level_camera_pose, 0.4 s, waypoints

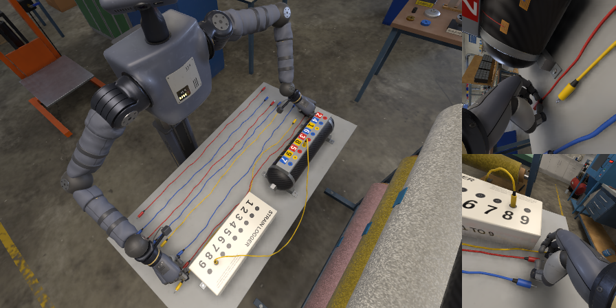R -252 958 92, 23 96 15, 59 -2 -80, 7, tips 18 30 105, 18 61 106, 6 43 73, -10 40 65, -21 39 59. L 334 979 828, 28 91 32, -77 1 63, 1, tips 18 -34 106, 19 -57 108, 6 -44 67, -10 -42 60, -21 -41 54. Base. Camera 978, -6 85 52, 100 8 0
R437739273523596515559498420007t500500500i500500500m500500500r500500500l500500500 L584745457528591532423501563001t500500500i500500500m500500500r500500500l500500500 B500500500

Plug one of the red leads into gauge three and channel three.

R437740273526595517561498421011t500497501i499503502m500500502r499500501l500500501 L584745457528591532423501563000t500498499i501504498
